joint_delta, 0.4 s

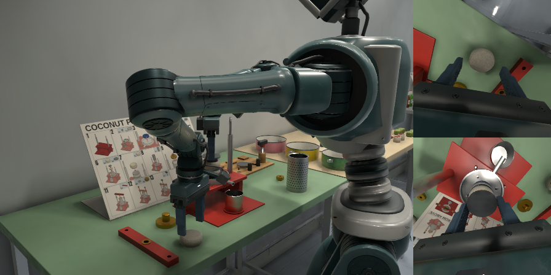R joints 86 30 -93 107 -94 86 -127, 413 -76 166, 0 0 -100, -42 91 0, 56. L joints 91 44 -122 119 -105 62 -107, 356 177 55, 0 0 -100, 9 100 0, 75. Torso joints 437. Base. Camera -38 929 485, 41 -88 -24, -91 -42 0

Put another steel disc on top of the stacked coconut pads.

R489499492497487490500496 B500500500
